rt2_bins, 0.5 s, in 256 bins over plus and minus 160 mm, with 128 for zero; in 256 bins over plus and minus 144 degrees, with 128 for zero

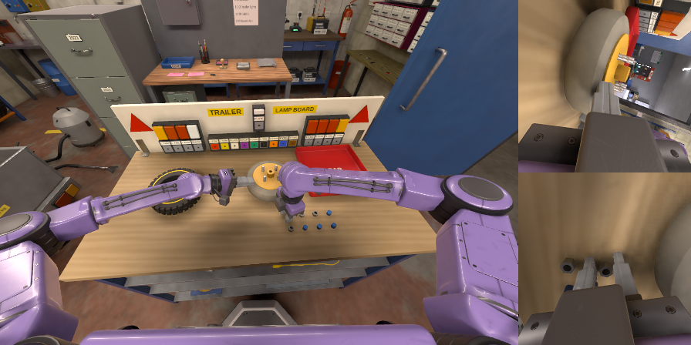R 424 -103 12, 0 0 -100, 93 37 0, 26. L 538 27 67, 37 -85 -36, 14 -33 93, 0. Base. Head -1 48. Camera 127 -1 570, 67 -1 -74, -1 -100 0

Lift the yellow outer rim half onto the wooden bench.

0 138 132 195 128 128 127 184 128 128 128 128 128 128 255 128 128 128 128 128
